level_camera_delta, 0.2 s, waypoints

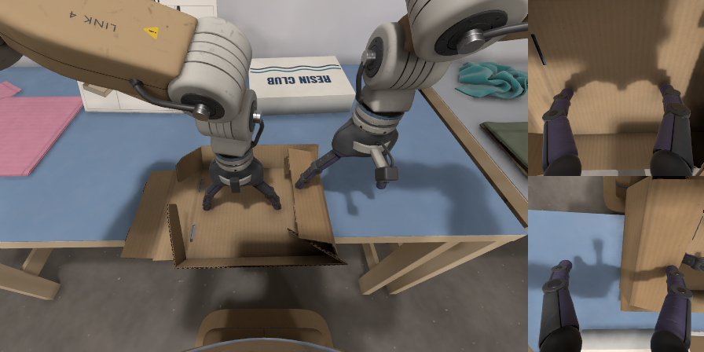R 151 353 257, -1 100 0, -100 -1 -2, 126, tips 0 -75 146, 0 83 143. L -47 419 249, 0 100 1, 100 0 2, 126, tips 0 75 146, 0 -74 147. Base. Head 0 52. Camera 1235, 0 79 61, 100 0 0

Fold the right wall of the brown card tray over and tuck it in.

R501502500500500498496t500500500i500487505 L500508499500500500491t500494502i500513504 B500500500 E503499
